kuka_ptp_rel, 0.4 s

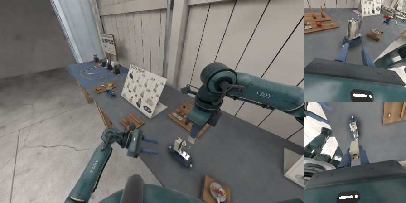R joints 84 57 -68 133 -81 105 42, 319 -200 236, -1 0 -100, 57 -82 0, 23. L joints 12 6 -24 101 -103 83 -68, 360 -62 93, -17 -93 -34, -98 19 -2, 40. Torso joints 446. Base. Camera 116 -12 547, 79 -11 -60, -14 -99 0

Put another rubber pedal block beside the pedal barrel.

R: PTP_REL {A1 -2.14, A2 0.75, A3 -1.14, A4 0.61, A5 -2.75, A6 -1.46, A7 -0.99}
R: GRIP(0.0)
L: PTP_REL {A1 0.07, A2 -0.02, A3 0.02, A4 -0.15, A5 0.04, A6 0.01, A7 -0.05}
SET_base({forward 0.3, left 0.2, turn_left 0.04})
